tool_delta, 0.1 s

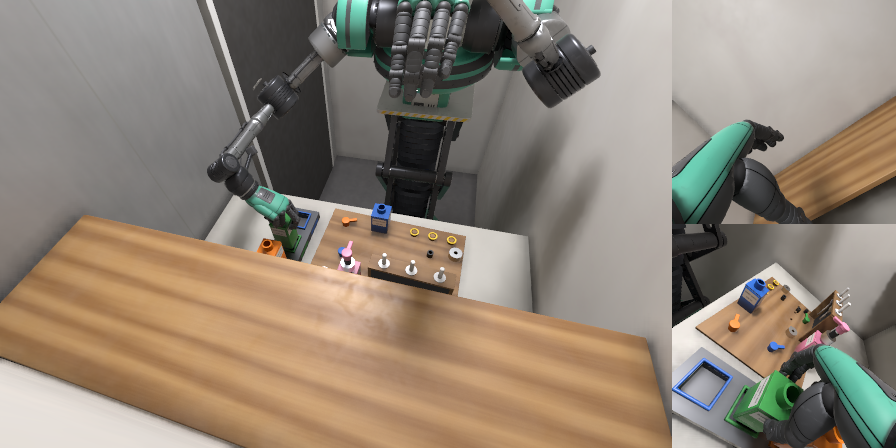R -204 718 581, 0 100 0, 96 0 -28, 48, tips 15 12 124, 24 75 126, 6 74 125, -10 42 56, -22 42 51. L 70 230 394, -14 87 -48, 24 50 83, 96, tips 15 12 123, 21 -106 124, 4 -106 125, -13 -107 122, -28 -104 102. Base. Camera 855, -6 78 62, 100 8 0

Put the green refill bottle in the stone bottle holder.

R499500505500502499485t500513498i499495499m500494498r500500500l500500500 L500500500t500500500
